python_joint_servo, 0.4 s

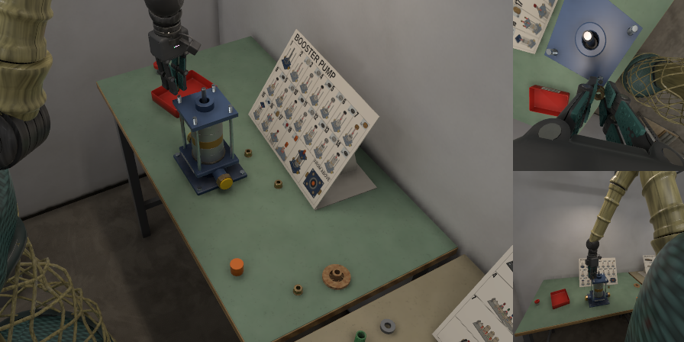R joints 162 15 -17 135 -19 -26 -58, 487 -390 268, -1 0 -100, -81 58 1, 15. Torso joints 705. Base. Camera -584 -813 1112, 69 14 -71, 20 -98 0
arm.servo_j([2.834, 0.257, -0.301, 2.349, -0.335, -0.453, -1.016])
arm.gripper.move(0.015)
torso.move(0.705)
base.move(0.000, 0.000, 0.000)

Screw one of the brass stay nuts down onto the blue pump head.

arm.servo_j([2.832, 0.273, -0.331, 2.355, -0.353, -0.438, -1.031])
arm.gripper.move(0.012)
